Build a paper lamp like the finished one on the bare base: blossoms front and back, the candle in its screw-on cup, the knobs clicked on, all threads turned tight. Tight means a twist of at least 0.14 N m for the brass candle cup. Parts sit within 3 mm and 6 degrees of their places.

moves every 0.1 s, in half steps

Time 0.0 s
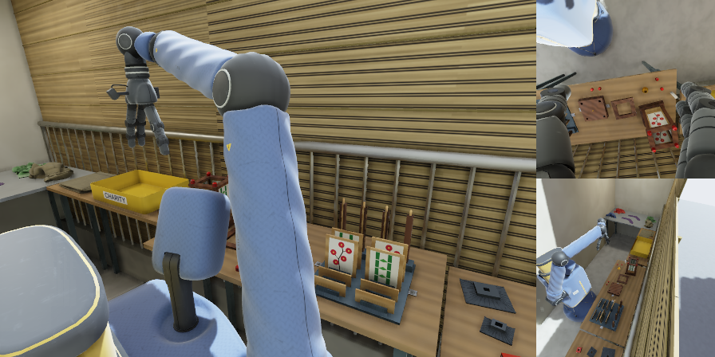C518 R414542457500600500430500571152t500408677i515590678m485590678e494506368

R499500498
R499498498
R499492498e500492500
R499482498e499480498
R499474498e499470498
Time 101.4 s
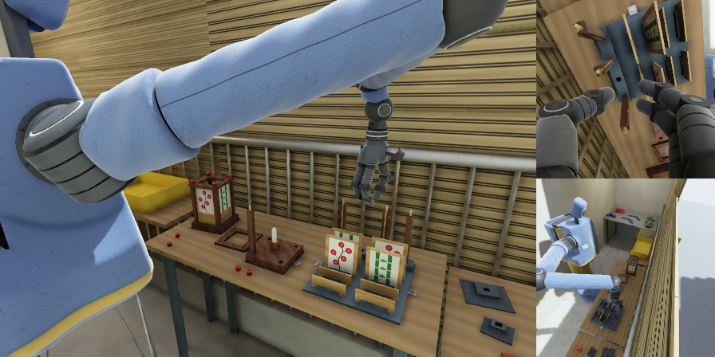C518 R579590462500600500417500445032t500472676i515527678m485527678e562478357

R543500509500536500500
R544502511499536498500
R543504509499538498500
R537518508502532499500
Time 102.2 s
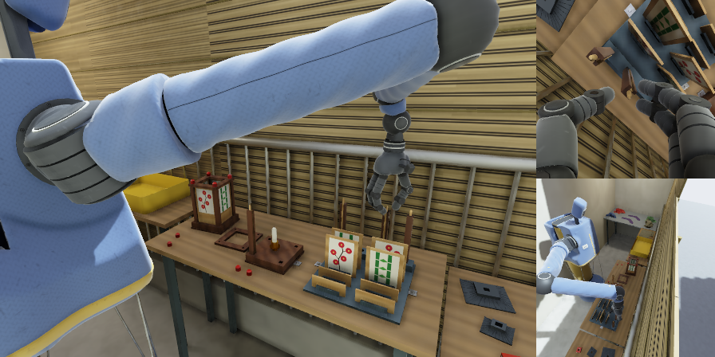C518 R592601465500600499402500479032t500472676i515527678m485527678e564486364

R496538498e506520501
R497528500502500499500e504514499
hold
hold
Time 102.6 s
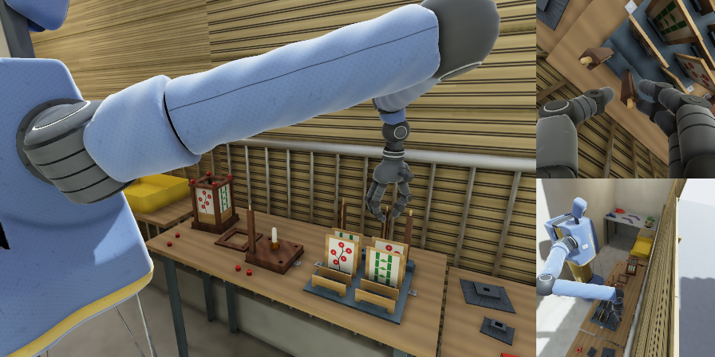C518 R592606465500600500402500479032t500472676i515527678m485527678e565489364

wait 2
Rt500503500i500496500m500497500
Rt500504500m500496500
Ri500496500m500496500
Rt500504500i500496500m500496500
Rt500504500i500496500m500496500
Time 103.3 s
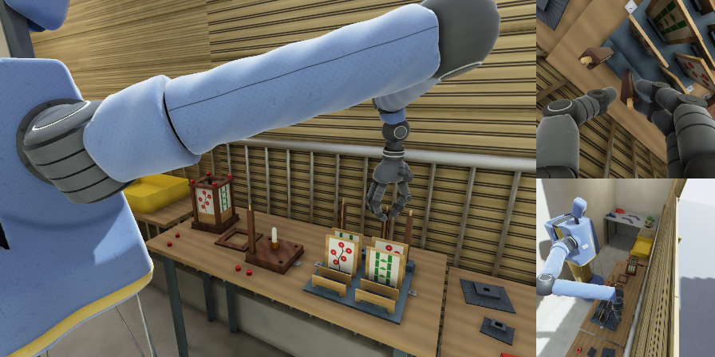C518 R592606465500600500402500479022t500477676i515522678m485522678e565489364

Ri500496500m500496500
Rt500504500i500496500m500496500
Rt500504500i500496500m500496500
Ri500496500m500496500
Rt500504500i500496500m500496500
Rt500499500i500501500m500496500
Rt500505499i500496499m500497499
Rt500515493i500488495m500489495
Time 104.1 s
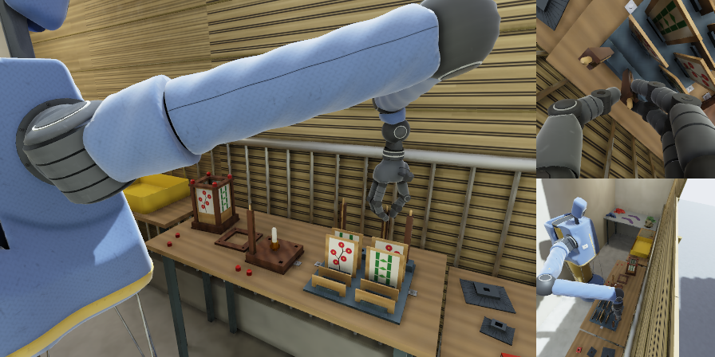C518 R592606465500600500402500479011t500482676i515516678m485516678e565488364

Rt500524488i500481492m500483492
R497496500t500518491i500486494m500487494
R496478501t500519491i500485494m500486494
R495458503500498500500
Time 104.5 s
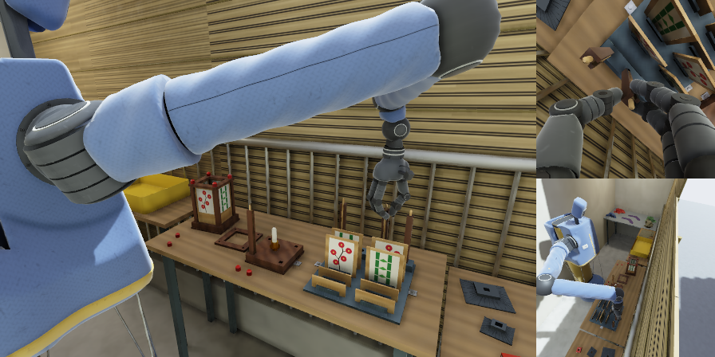C518 R592603465500600500402500478008t500485675i515515677m485515677e565488364

R491450519500492500500i500484494m500485494
R484454540499484498500t500521490i500483493m500484493
R473472563499474498500i500482493m500483493
R464490577498468501500t500522490e488484577
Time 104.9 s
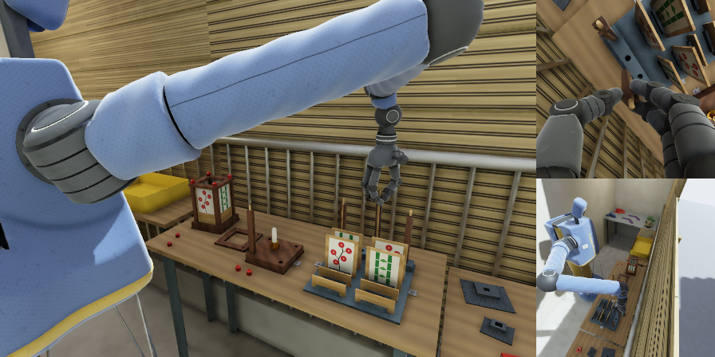C518 R588595475500600500407500464007t500485675i515515677m485515677e563483370

R455498578498466501500i500482492e486486578
R448496576499464498500t500522489i500481492m500482492e486486574
R440494567499464498500t500523489e486488564
R433496562500464500500t500523488i500480491m500481492e484488558
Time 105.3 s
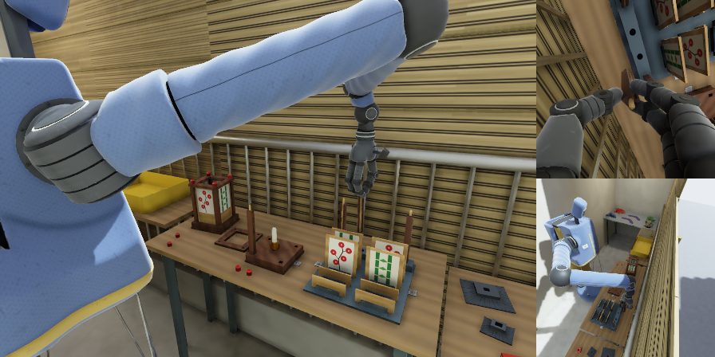C518 R577595491501600498420499441007t500485675i515515678m485515677e560480387

R426496555500464500500t500524488
R421496548500464500500i500479491m500480492
R417496539500466500500t500525487m500480491
R413498532500466503500
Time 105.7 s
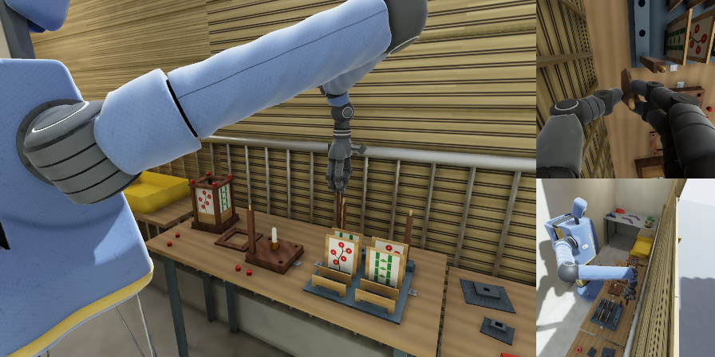C518 R562595500501600498435499424007t500485675i515515678m485514677e556477397

R411496526500464503500e484484533
R411498519498464501500
R409498513500464500500
R408498508501466502500
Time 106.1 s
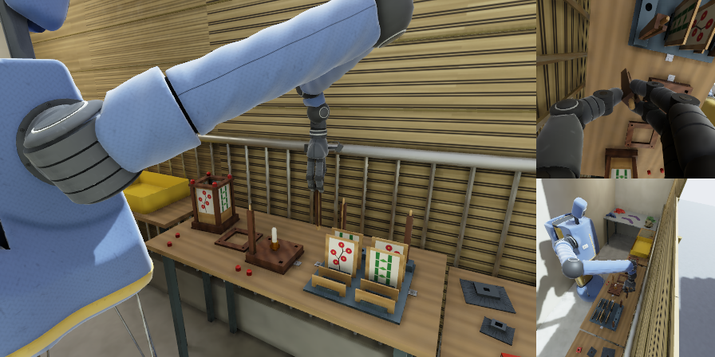C518 R541595504502600498462498408007t500485675i515515678m485514677e553473403

R407496504500466503500
R408496501497464502500
R406496498498464501500e481480528
R408498494498466501500
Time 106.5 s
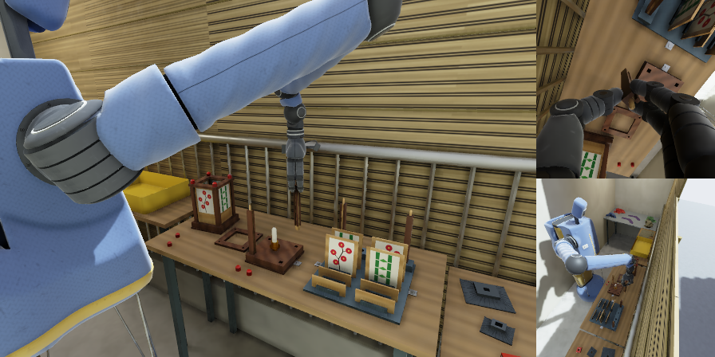C518 R521594504502600497487497401007t500485675i515515678m485514677e549470408

R407500490500464503500
R409502488498464504500
R413504488497466502500
R420508488498470501500e482492527
